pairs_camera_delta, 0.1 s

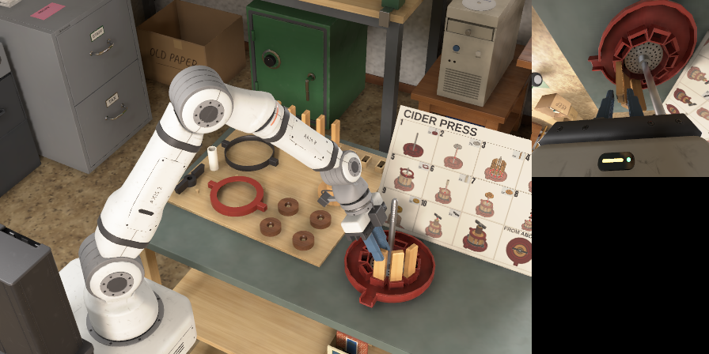R 253 163 1608, 44 81 38, 51 -58 64, 23. Base. Camera 1303, -5 -76 -65

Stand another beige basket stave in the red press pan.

position x=+0 y=-7 z=-6 | base forward=+0 left=+0 turn_left=+0.0
